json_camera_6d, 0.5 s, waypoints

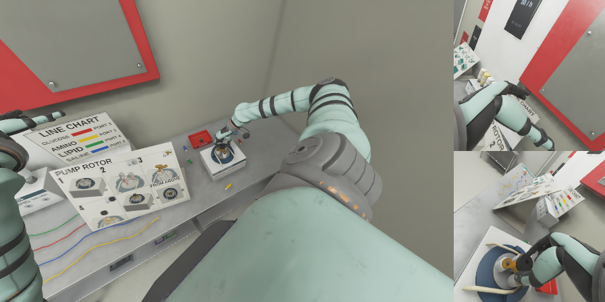R -22 -27 744, 1 62 79, -100 8 -5, 21, tips 12 16 104, 13 63 105, 5 37 62. L -397 -76 317, 9 -63 77, 99 1 -11, 81, tips 13 10 103, 18 -89 104, 3 -89 105. Base. Head -45 52. Camera 725, 0 -62 -79
{"right": {"position": [-0.022, -0.027, 0.744], "rotation": [0.091, 0.783, -0.615, -0.996, 0.078, -0.049], "gripper": 0.021, "thumb": [0.012, 0.016, 0.104], "index": [0.013, 0.063, 0.105], "middle": [0.005, 0.037, 0.062]}, "left": {"position": [-0.397, -0.076, 0.317], "rotation": [-0.057, -0.775, -0.629, 0.994, 0.013, -0.106], "gripper": 0.081, "thumb": [0.013, 0.010, 0.103], "index": [0.018, -0.089, 0.104], "middle": [0.003, -0.089, 0.105]}, "base": [0.000, 0.000, 0.000], "head": [-0.784, 0.903]}

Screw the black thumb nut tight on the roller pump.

{"right": {"position": [-0.023, -0.026, 0.743], "rotation": [0.878, 0.377, -0.296, -0.479, 0.692, -0.540], "gripper": 0.021, "thumb": [0.012, 0.016, 0.104], "index": [0.013, 0.063, 0.105], "middle": [0.005, 0.037, 0.062]}, "left": {"position": [-0.398, -0.076, 0.318], "rotation": [-0.059, -0.774, -0.630, 0.994, 0.012, -0.107], "gripper": 0.081, "thumb": [0.013, 0.010, 0.103], "index": [0.018, -0.089, 0.104], "middle": [0.003, -0.089, 0.105]}, "base": [0.000, 0.000, 0.000], "head": [-0.782, 0.901]}
